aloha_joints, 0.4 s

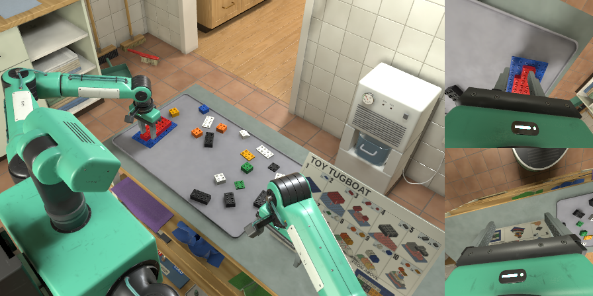R joints 100 65 -78 131 -72 103 -111, 405 -276 255, 0 0 -100, 0 100 0, 110. L joints 88 73 -99 107 86 -80 46, 520 436 58, 0 0 -100, -20 98 0, 41. Torso joints 598. Base. Camera -74 -566 1158, 49 50 -72, 72 -69 1
[1.542, 1.273, -1.724, 1.873, 1.507, -1.397, 0.804, 0.37, 1.745, 1.133, -1.355, 2.288, -1.264, 1.800, -1.942, 1.00, 0.598, 0.000, 0.000, 0.000]

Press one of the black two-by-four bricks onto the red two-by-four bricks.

[1.549, 1.145, -1.734, 1.994, 1.483, -1.405, 1.105, 0.69, 1.745, 1.133, -1.354, 2.288, -1.264, 1.800, -1.942, 1.00, 0.598, 0.000, 0.000, 0.000]
